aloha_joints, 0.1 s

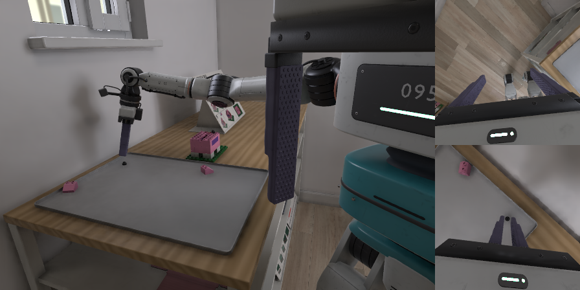R joints 64 68 -33 37 -116 87 -21, 456 -740 56, 25 -7 -97, -30 -96 -1, 19. L joints 114 26 -81 91 -68 108 -111, 428 104 264, 0 0 -100, 0 -100 0, 128. Torso joints 278. Base. Camera 582 201 386, -44 -83 -34, -88 48 -3
[1.981, 0.462, -1.413, 1.580, -1.183, 1.893, -1.930, 1.00, 1.110, 1.186, -0.582, 0.652, -2.024, 1.517, -0.364, 0.15, 0.278, 0.000, 0.000, 0.000]

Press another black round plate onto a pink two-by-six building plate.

[1.981, 0.462, -1.412, 1.580, -1.182, 1.893, -1.930, 1.00, 1.089, 1.181, -0.581, 0.667, -2.029, 1.478, -0.306, 0.15, 0.278, 0.000, 0.000, 0.000]
